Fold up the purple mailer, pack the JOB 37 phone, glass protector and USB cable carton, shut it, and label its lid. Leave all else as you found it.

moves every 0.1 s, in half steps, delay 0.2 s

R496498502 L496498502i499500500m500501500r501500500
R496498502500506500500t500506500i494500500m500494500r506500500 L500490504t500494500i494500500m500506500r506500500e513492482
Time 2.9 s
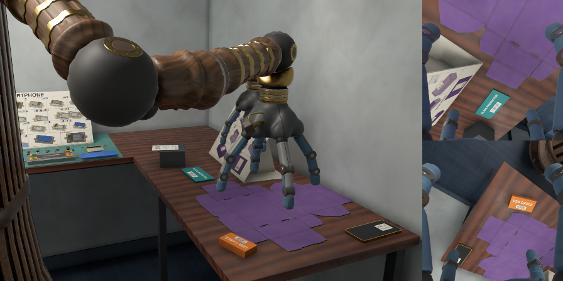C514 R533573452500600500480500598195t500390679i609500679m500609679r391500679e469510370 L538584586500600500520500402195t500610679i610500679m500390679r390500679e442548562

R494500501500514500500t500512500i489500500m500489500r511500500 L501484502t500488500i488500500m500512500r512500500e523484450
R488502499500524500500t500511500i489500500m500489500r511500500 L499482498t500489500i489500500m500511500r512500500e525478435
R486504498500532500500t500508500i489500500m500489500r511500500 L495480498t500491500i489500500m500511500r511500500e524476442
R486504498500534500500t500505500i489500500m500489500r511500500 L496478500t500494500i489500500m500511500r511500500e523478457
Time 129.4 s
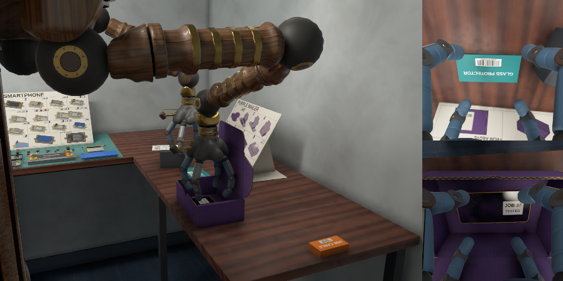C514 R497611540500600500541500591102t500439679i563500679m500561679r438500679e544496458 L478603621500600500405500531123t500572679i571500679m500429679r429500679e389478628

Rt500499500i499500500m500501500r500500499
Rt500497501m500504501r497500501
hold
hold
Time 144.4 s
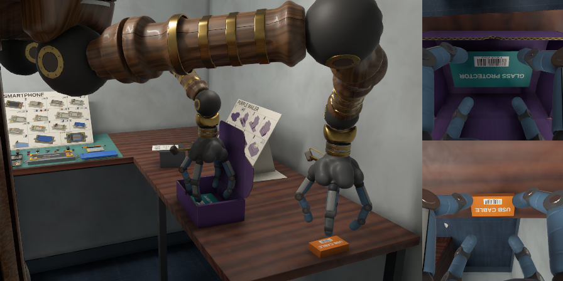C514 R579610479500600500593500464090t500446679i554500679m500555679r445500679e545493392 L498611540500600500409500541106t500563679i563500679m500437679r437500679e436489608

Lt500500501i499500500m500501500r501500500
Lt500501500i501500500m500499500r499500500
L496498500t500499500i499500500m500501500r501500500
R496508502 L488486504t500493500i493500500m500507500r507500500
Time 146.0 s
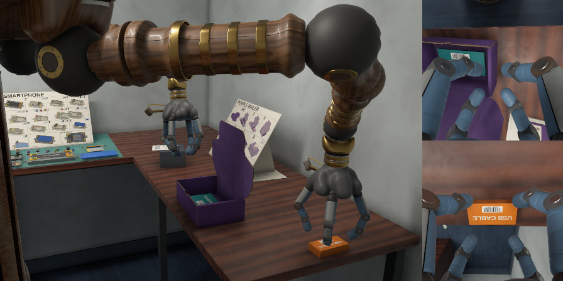C514 R579617480500600500594500465090t500446679i554500679m500555679r445500679e546498393 L474589575511596473410521538043t500531679i532500679m500468679r468500679e373485631

L492496511497500499500t500504502i504500502m500495502r496500502
Lr499500501
Li502500501
Li501500501r499500501
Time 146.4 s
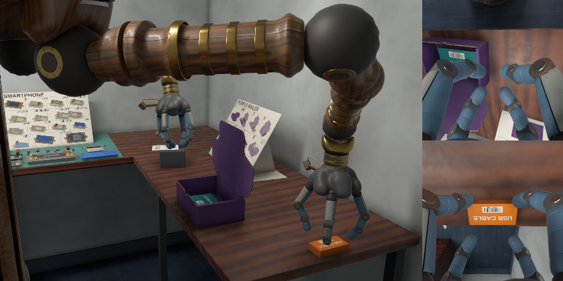C514 R579617480500600500594500465090t500446679i554500679m500555679r445500679e546498393 L470587581512594468411525537038t500529678i528500678m500471678r472500678e366488632

Lm500500501
hold
R497496499
hold
hold
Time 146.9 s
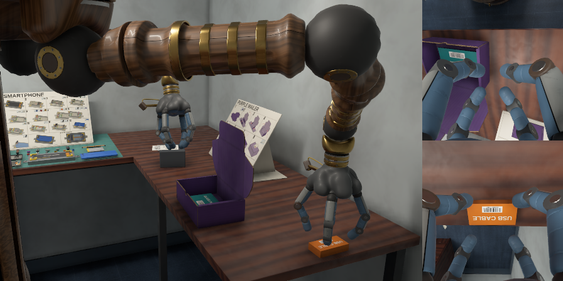C514 R579617480500600500594500465090t500446679i554500679m500555679r445500679e546498393 L470587581512594468411524537040t500530679i530500679m500470679r470500679e366488632

R497506499
R497514499
R499522498
R499526498e505516513
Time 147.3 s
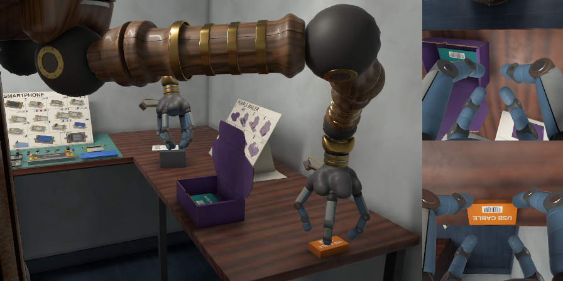C514 R579618480500600500594500465090t500446679i554500679m500555679r445500679e546499393 L470587581512594468411524537040t500530679i530500679m500470679r470500679e366488632

R499526498
R497524499
R496520497
R499512498 L497498499
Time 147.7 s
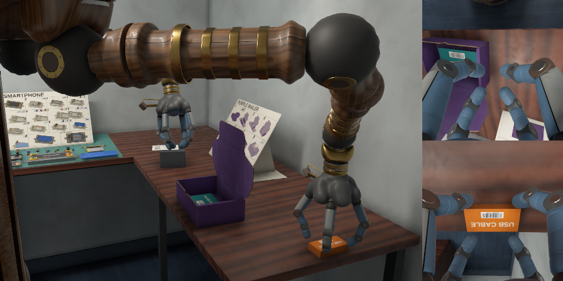C514 R579624480500600500594500465090t500446679i554500679m500555679r445500679e547502395 L470587581512594468411524537040t500530679i530500679m500470679r470500679e366488632

R499504498
hold
hold
hold
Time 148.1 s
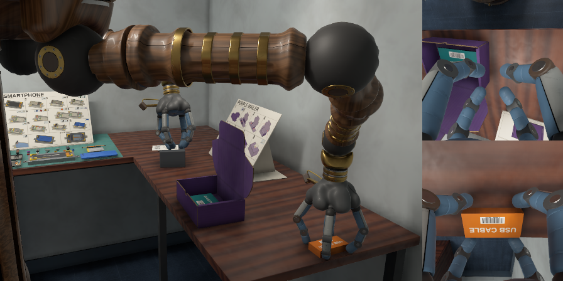C514 R579626480500600500594500465090t500446679i554500679m500555679r445500679e547504395 L470587581512594468411524537040t500530679i530500679m500470679r470500679e366488632

Rt500506500i495500500m500495500r506500500
Rt500511500i489500500m500490500r511500500
Rt500512500i488500500m500489500r512500500
Rt500512500i488500500m500489500r512500500
Rt500501499i496500500m500496500r501500499
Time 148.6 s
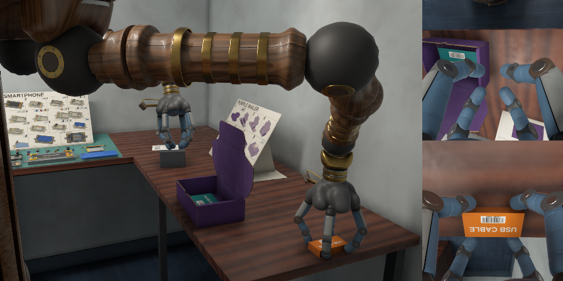C514 R579626480500600500594500465073t500455679i546500679m500547679r454500679e547504395 L470587581512594468411524537040t500530679i530500679m500470679r470500679e366488632

Rt500503498i497501498m501496498r505499497
Rt500506497i493501497m502492497r510498496
Rt500509497i490502496m502489496r513497496
hold
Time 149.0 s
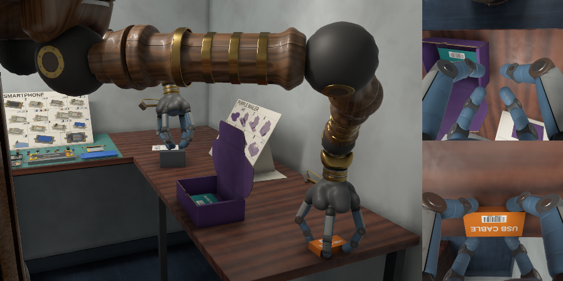C514 R579626480500600500594500465069t500457679i543499679m499545679r455501678e547504395 L470587581512594468411524537040t500530679i530500679m500470679r470500679e366488632

Rm502491497
hold
Ri490503497r511496497
hold
hold
Rr511495496
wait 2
Ri491504497m503491497r511494497
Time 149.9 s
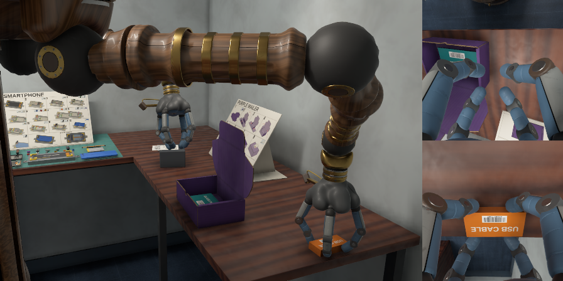C514 R579626480500600500594500465066t500457678i542499678m499544678r456501679e547504395 L470587581512594468411524537040t500530679i530500679m500470679r470500679e366488632

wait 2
R498490501
R498480501
R499474498i491505497r512493496
R498472496
R497472499e501486506
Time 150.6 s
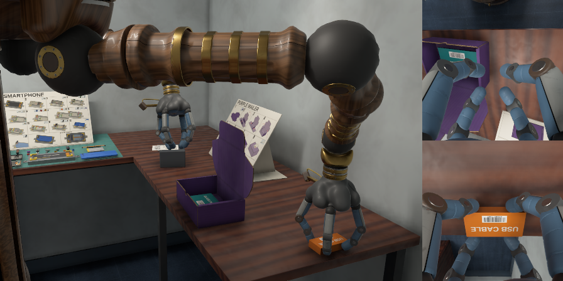C514 R579624480500600500594500465067t500457678i542499678m499544678r456501679e546502394 L470587581512594468411524537040t500530679i530500679m500470679r470500679e366488632

R498478501e501488506
R498488501m505491497r511493496e502496508
hold
R497498499
